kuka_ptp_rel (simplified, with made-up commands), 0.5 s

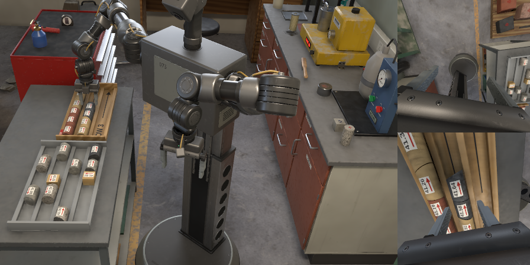R joints 81 122 -127 110 -45 -9 32, 48 -637 920, 0 0 -100, -65 76 0, 59. L joints 134 39 -111 135 -71 29 -155, 384 247 1241, 0 0 -100, 34 -94 0, 110. Torso joints 875. Base. Camera 1143 855 2128, -64 -47 -61, -62 78 5

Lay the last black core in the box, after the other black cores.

R: PTP_REL {A1 2.03, A2 -13.10, A3 -3.10, A4 17.61, A5 -3.11, A6 -14.92, A7 26.06}
L: PTP_REL {A1 -0.05, A2 0.07, A3 -0.04, A4 0.08, A5 0.02, A6 -0.11, A7 0.01}
